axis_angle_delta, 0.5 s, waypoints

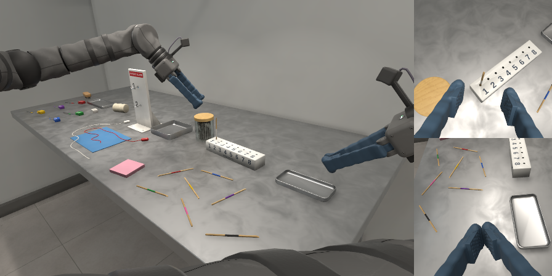R 661 -135 142, -13 75 -64, 99 17 0, 0. L 704 338 179, 46 -43 -78, -71 -70 -3, 50. Camera 189 -329 399, 58 71 -39, 76 -65 -5

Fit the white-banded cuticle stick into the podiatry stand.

right position: 0.0 0.0 -0.1; rotation: -0.97 0.16 0.16 0.1
left position: -0.5 0.5 1.3; rotation: -0.30 0.68 -0.67 0.6
